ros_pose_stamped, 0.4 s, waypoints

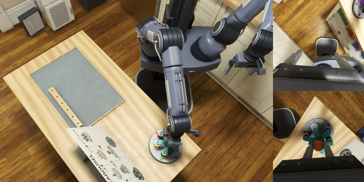R 592 -108 141, 0 1 -100, 100 -9 0, 32. L 318 206 294, 0 0 -100, 0 -100 0, 110. Base. Camera 874 -313 1185, -45 5 -89, 1 100 5
right_pose: {position: {x: 0.5917, y: -0.1075, z: 0.1412}, orientation: {x: -0.737, y: -0.676, z: -0.004, w: 0.001}}
right_gripper: {position: 0.0323}
left_pose: {position: {x: 0.3185, y: 0.2056, z: 0.2940}, orientation: {x: 1.000, y: 0.000, z: 0.001, w: 0.000}}
left_gripper: {position: 0.1100}
base: {forward: 0.0000, left: 0.0000, turn_left: 0.000}

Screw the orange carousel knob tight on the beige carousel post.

right_pose: {position: {x: 0.5916, y: -0.1081, z: 0.1415}, orientation: {x: -0.959, y: -0.283, z: 0.001, w: 0.002}}
right_gripper: {position: 0.0224}
left_pose: {position: {x: 0.3187, y: 0.2054, z: 0.2940}, orientation: {x: 1.000, y: 0.000, z: 0.001, w: 0.000}}
base: {forward: 0.0001, left: 0.0000, turn_left: 0.000}
